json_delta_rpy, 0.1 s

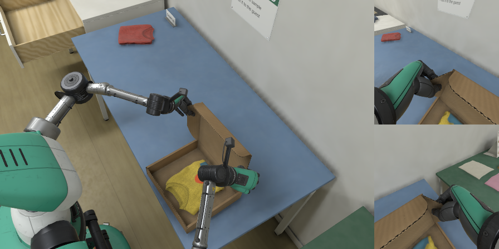R 685 -172 260, 45 43 -78, 63 -78 -7, 0, tips 15 39 124, 19 52 126, 4 53 125, -13 52 122, -28 49 109. L 658 146 260, 50 -36 -79, -50 -86 8, 0, tips 15 -39 124, 19 -52 125, 5 -53 125, -13 -54 121, -28 -49 109. Base. Camera 245 -504 1194, 31 52 -80, 87 -50 1

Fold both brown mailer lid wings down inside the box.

{"right": {"position": {"x": 0.2, "y": 0.8, "z": 0.2}, "rotation": {"roll": 0.4, "pitch": 0.2, "yaw": -2.2}}, "left": {"position": {"x": 1.3, "y": -0.9, "z": 0.3}, "rotation": {"roll": -0.5, "pitch": 0.1, "yaw": 1.6}}}
